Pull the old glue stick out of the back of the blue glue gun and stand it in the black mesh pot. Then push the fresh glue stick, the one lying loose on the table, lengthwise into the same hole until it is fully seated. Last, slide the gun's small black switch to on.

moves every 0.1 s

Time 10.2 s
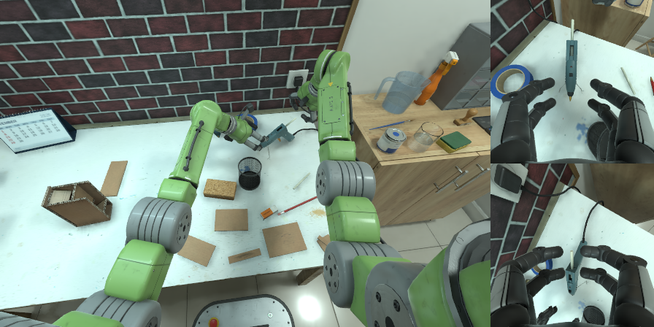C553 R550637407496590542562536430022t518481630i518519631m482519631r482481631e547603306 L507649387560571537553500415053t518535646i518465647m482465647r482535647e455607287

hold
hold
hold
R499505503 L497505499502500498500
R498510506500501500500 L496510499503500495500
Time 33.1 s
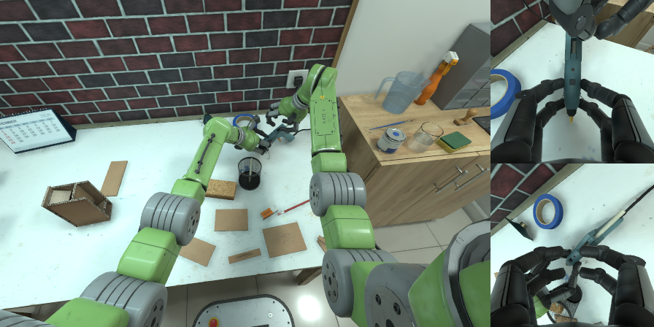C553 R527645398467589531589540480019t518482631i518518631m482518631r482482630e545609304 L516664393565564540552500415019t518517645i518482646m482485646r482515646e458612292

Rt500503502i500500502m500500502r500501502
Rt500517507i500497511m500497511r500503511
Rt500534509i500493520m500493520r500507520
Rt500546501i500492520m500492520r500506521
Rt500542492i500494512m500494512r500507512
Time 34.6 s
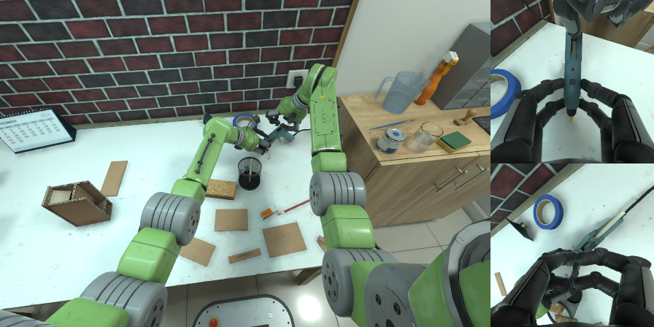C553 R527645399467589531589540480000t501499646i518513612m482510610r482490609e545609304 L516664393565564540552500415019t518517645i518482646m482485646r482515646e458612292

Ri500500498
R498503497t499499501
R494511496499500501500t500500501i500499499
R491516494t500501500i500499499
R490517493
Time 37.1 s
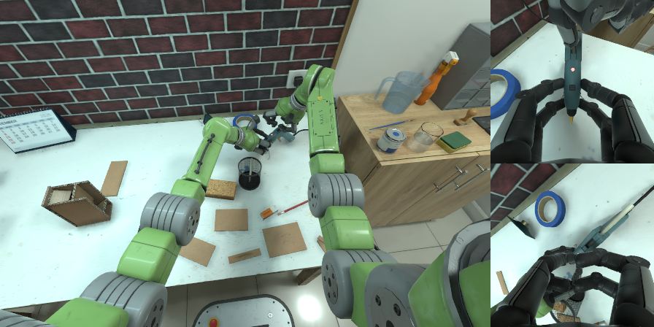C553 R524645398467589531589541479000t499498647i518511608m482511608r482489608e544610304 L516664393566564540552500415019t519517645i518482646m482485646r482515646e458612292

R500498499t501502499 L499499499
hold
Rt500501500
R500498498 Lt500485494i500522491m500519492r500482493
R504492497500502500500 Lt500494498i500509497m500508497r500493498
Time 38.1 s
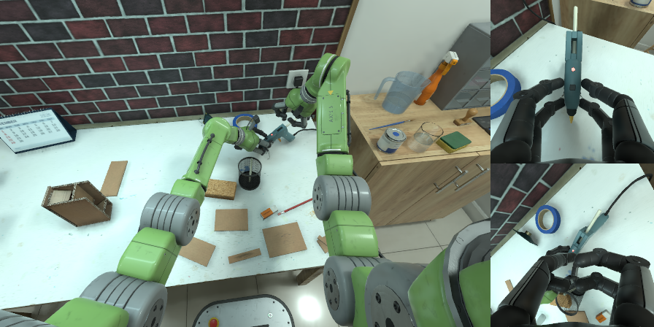C553 R533634395473589537585540465000t500500647i518511608m482511608r482489608e546609301 L516664393566564540552500415026t519521646i518479647m482482647r482518647e458612292

R514485494501513499500 L495494496t500511500i500489499m500486499r500514499
R512487494501513500500 L489489493t500512501i500488500m500486500r500514500
R512489494501514500500 L484483489t500507501
R512489494501514500500 L480478487t500503500i500496500
R511490494501513500500 L477471485
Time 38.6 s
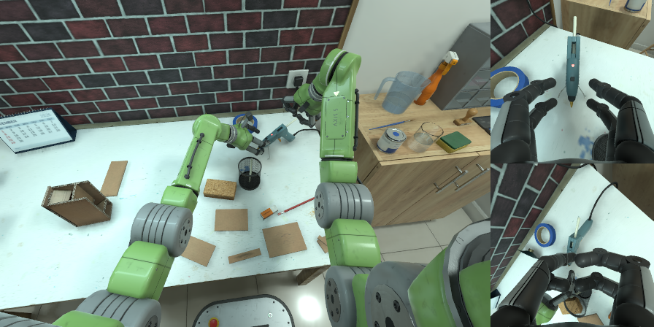C553 R540628392483588544573541446000t500500647i518511608m482511608r482489608e546610297 L509656388566563541552500415050t519533647i518467647m482467647r482533647e454613287

R510490495501512499500 L476467485
R509492496501511499500 L479468486
R508493496501509500500 L482470488
R506495497501507500500 L486475490
R505495497501506500500 L489481493
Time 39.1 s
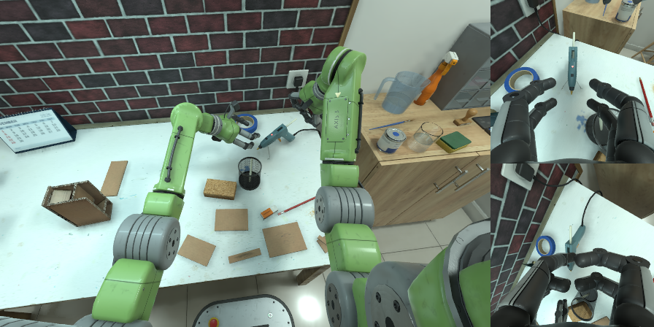C553 R545625391491587548563542434000t500500647i518511608m482511608r482489608e546610296 L499641382566563541553500415050t519533646i518467646m482467647r482533647e450611281

L494490496
L498495498
hold
hold
hold
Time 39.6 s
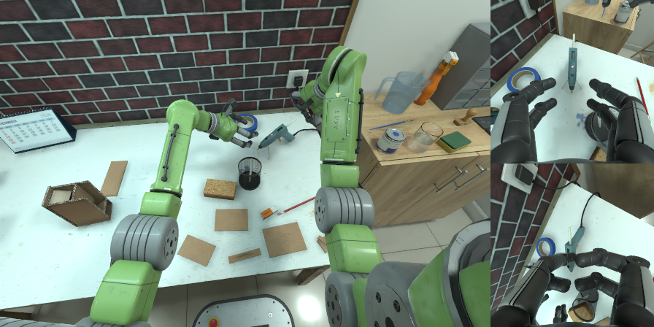C553 R545624391492587548561542433000t500500647i518511608m482511608r482489608e546610295 L498639382566564540552500415050t519533646i518467646m482467647r482533647e449610280

hold
hold
hold
hold
hold
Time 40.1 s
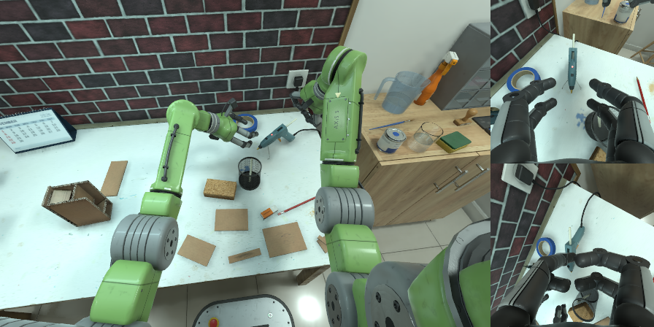C553 R545624391492587548561542433000t500500647i518511608m482511608r482489608e546610295 L498639382566564540552500415050t519533646i518467647m482467647r482533647e449610280

done
